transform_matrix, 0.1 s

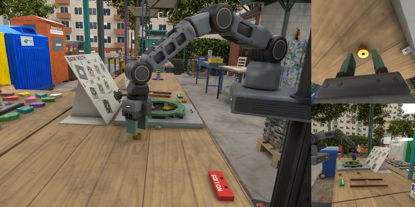R 481 412 40, 0 0 -100, -21 -98 0, 45. Base. Camera 222 1007 302, 30 -92 -26, -95 -32 3
matrix: 0.977 -0.212 0.005 0.481 -0.212 -0.977 0.002 0.412 0.004 -0.003 -1.000 0.040; gripper: 0.045
base: 0.000 0.000 0.000

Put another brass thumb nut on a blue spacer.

matrix: 0.977 -0.212 0.005 0.480 -0.212 -0.977 0.002 0.411 0.004 -0.003 -1.000 0.025
